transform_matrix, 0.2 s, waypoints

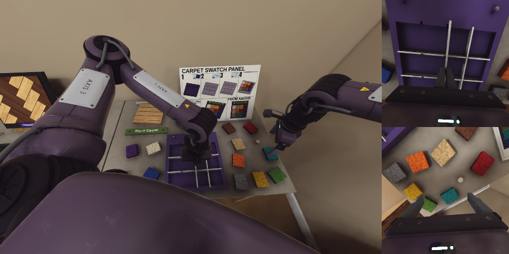R 500 -202 944, 0 0 -100, 100 -4 0, 110. L 323 86 879, 5 2 -100, 44 -90 0, 3. Base. Head 22 55. Camera 123 26 1435, 54 22 -82, 37 -93 0
right matrix: 0.038 0.999 0.003 0.500 0.999 -0.038 0.003 -0.202 0.003 0.003 -1.000 0.944; gripper: 0.110
left matrix: 0.897 0.439 0.050 0.323 0.438 -0.899 0.024 0.086 0.056 0.000 -0.998 0.879; gripper: 0.003
base: 0.000 0.000 0.000
head: 0.380 0.952

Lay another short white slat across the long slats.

right matrix: 0.038 0.999 0.003 0.500 0.999 -0.038 0.002 -0.202 0.002 0.003 -1.000 0.944
left matrix: 0.897 0.438 0.054 0.324 0.437 -0.899 0.036 0.087 0.064 -0.009 -0.998 0.876; gripper: 0.000
